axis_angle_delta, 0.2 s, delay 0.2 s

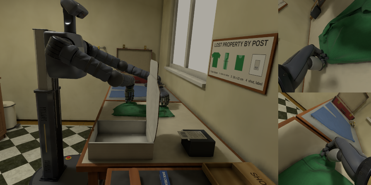R 406 222 30, 0 4 -100, -8 100 4, 0, tips 14 64 113, 21 45 121, 3 51 123, -12 50 122, -27 51 109. L 691 175 21, 18 1 -98, -29 96 -4, 0, tips 15 -51 119, 24 -58 126, 4 -55 125, -12 -50 122, -28 -52 110. Base. Camera 495 -1186 442, 0 97 -23, 100 1 5

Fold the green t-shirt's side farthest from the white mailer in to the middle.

right position: 0.0 -0.1 0.5; rotation: -0.26 0.97 0.01 0.1; thumb: 0.5 0.8 -0.5; index: -0.1 -0.9 -0.5; middle: 0.1 -0.6 -0.3; ring: 0.0 0.0 0.0; little: 0.0 0.1 0.0
left position: 0.1 0.0 0.3; rotation: 0.94 -0.30 0.16 0.5; thumb: 0.2 -0.6 -0.2; index: -0.4 1.4 -0.5; middle: 0.1 0.4 -0.2; ring: 0.0 0.1 0.0; little: 0.1 0.1 0.0
base: 0.0 0.0 0.0
